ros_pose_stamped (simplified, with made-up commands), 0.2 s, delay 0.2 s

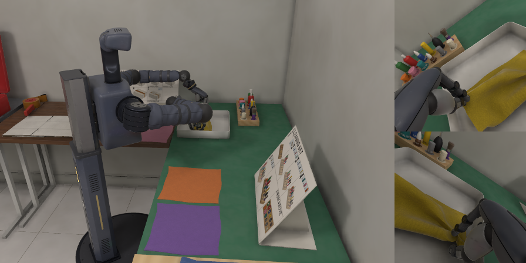R 517 79 36, 21 3 -98, 82 -55 16, 21, tips 12 15 124, 22 42 123, 5 61 123, -10 43 57, -22 42 51. L 626 230 85, -6 -9 -99, -83 56 0, 0, tips 14 -46 124, 25 -47 125, 7 -55 127, -10 -43 56, -22 -41 51. Base. Camera -289 -1351 842, 44 78 -45, 87 -49 -1
right_pose: {position: {x: 0.5170, y: 0.0789, z: 0.0356}, orientation: {x: 0.876, y: 0.471, z: 0.101, w: 0.037}}
right_gripper: {position: 0.0214}
right_thumb: {thumb_x: 0.0122, thumb_y: 0.0153, thumb_z: 0.1244}
right_index: {index_x: 0.0220, index_y: 0.0424, index_z: 0.1228}
right_middle: {middle_x: 0.0046, middle_y: 0.0610, middle_z: 0.1233}
right_ring: {ring_x: -0.0103, ring_y: 0.0429, ring_z: 0.0568}
right_little: {little_x: -0.0219, little_y: 0.0417, little_z: 0.0512}
left_pose: {position: {x: 0.6263, y: 0.2296, z: 0.0851}, orientation: {x: 0.469, y: -0.881, z: 0.025, w: 0.046}}
left_gripper: {position: 0.0000}
left_thumb: {thumb_x: 0.0138, thumb_y: -0.0462, thumb_z: 0.1242}
left_index: {index_x: 0.0248, index_y: -0.0473, index_z: 0.1246}
left_middle: {middle_x: 0.0071, middle_y: -0.0554, middle_z: 0.1268}
left_ring: {ring_x: -0.0104, ring_y: -0.0432, ring_z: 0.0557}
left_little: {little_x: -0.0219, little_y: -0.0414, little_z: 0.0509}
base: {forward: 0.0000, left: 0.0000, turn_left: 0.000}

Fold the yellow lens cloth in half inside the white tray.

right_pose: {position: {x: 0.5201, y: 0.0756, z: 0.0466}, orientation: {x: 0.876, y: 0.471, z: 0.101, w: 0.037}}
right_gripper: {position: 0.0252}
right_thumb: {thumb_x: 0.0122, thumb_y: 0.0154, thumb_z: 0.1244}
right_index: {index_x: 0.0229, index_y: 0.0439, index_z: 0.1233}
right_middle: {middle_x: 0.0046, middle_y: 0.0693, middle_z: 0.1250}
right_ring: {ring_x: -0.0106, ring_y: 0.0431, ring_z: 0.0562}
right_little: {little_x: -0.0221, little_y: 0.0417, little_z: 0.0514}
left_gripper: {position: 0.0001}
left_thumb: {thumb_x: 0.0165, thumb_y: -0.0621, thumb_z: 0.1178}
left_index: {index_x: 0.0212, index_y: -0.0395, index_z: 0.1211}
left_middle: {middle_x: 0.0057, middle_y: -0.0437, middle_z: 0.1209}
left_ring: {ring_x: -0.0107, ring_y: -0.0429, ring_z: 0.0557}
left_little: {little_x: -0.0214, little_y: -0.0412, little_z: 0.0511}
